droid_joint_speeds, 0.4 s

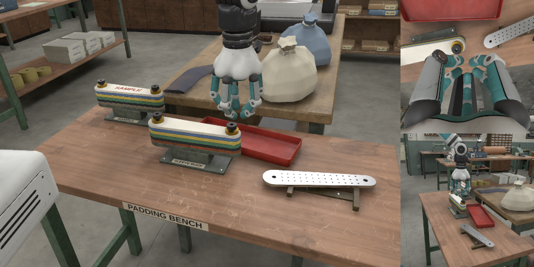R joints 36 36 97 0 47 133, 517 -328 985, 0 0 -100, -98 -21 0, 26, tips 0 -24 145, 18 -6 144, 11 16 144, -11 15 144, -18 -6 144. Torso joints 753. Base. Camera -136 -369 1333, 83 17 -53, 16 -99 -6

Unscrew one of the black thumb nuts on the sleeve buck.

[-0.12, 0.08, -0.13, 0.01, 0.04, 1.43, 0.76, 0.000, 0.008, -0.001, 0.000, 0.000, 0.000, 0.000, 0.000, 0.000, 0.000, 0.000, 0.000, 0.000, 0.000, 0.000, 0.000, 0.000, 0.000, 0.000]
